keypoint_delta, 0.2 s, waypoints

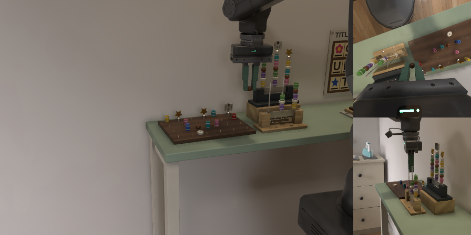R 209 291 1117, 0 100 0, -100 0 -5, 13. Camera 1262, 0 33 95, 100 1 0

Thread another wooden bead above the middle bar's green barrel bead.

R537465501496501501506501497
